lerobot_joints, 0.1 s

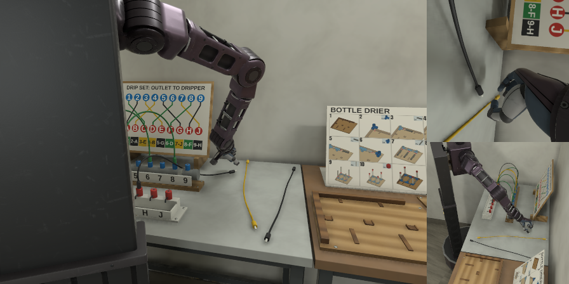R joints 58 67 -121 84 -17 -44 85, 420 -496 43, 11 -66 -74, 99 17 0, 12, tips 15 22 90, 14 57 92, 5 37 62, -8 34 55, -18 33 50. Torso joints 792. Base. Camera -557 -139 420, 93 -26 -27, -27 -96 -1
{"j1.pos": 58.2, "j2.pos": 67.1, "j3.pos": -120.6, "j4.pos": 83.7, "j5.pos": -17.3, "j6.pos": -44.3, "j7.pos": 85.5, "grip.pos": 15, "thumb_x.pos": 14.7, "thumb_y.pos": 22.2, "thumb_z.pos": 90.4, "index_x.pos": 14.3, "index_y.pos": 56.8, "index_z.pos": 91.8, "middle_x.pos": 5.3, "middle_y.pos": 36.6, "middle_z.pos": 62.4, "ring_x.pos": -8.2, "ring_y.pos": 34.0, "ring_z.pos": 55.2, "little_x.pos": -17.6, "little_y.pos": 32.7, "little_z.pos": 49.8, "t1.pos": 792.1, "forward.pos": 0.0, "left.pos": 0.0, "turn_left.pos": 0.0}

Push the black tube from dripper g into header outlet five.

{"j1.pos": 54.1, "j2.pos": 64.8, "j3.pos": -119.7, "j4.pos": 79.8, "j5.pos": -24.1, "j6.pos": -42.9, "j7.pos": 90.5, "grip.pos": 15, "thumb_x.pos": 14.7, "thumb_y.pos": 22.1, "thumb_z.pos": 90.4, "index_x.pos": 14.3, "index_y.pos": 56.7, "index_z.pos": 91.8, "middle_x.pos": 5.3, "middle_y.pos": 36.7, "middle_z.pos": 62.6, "ring_x.pos": -8.2, "ring_y.pos": 33.8, "ring_z.pos": 54.6, "little_x.pos": -17.7, "little_y.pos": 32.9, "little_z.pos": 49.2, "t1.pos": 792.1, "forward.pos": 0.0, "left.pos": 0.0, "turn_left.pos": 0.0}
